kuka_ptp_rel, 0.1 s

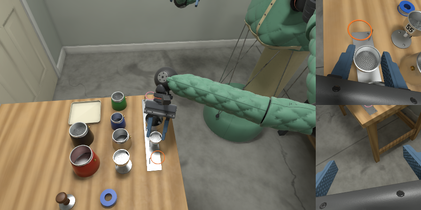R joints 47 30 -33 138 -116 87 14, 592 -5 278, 37 70 -61, 89 -45 3, 110. L joints 71 62 -79 101 -149 99 103, 824 577 85, 30 72 -63, 92 -38 0, 44. Torso joints 622. Camera 903 950 757, -13 -60 -79, -98 18 3

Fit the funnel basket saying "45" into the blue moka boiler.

L: PTP_REL {A1 0.69, A2 0.44, A3 0.28, A4 0.72, A5 0.14, A6 -0.30, A7 -0.84}
L: GRIP(39.9)
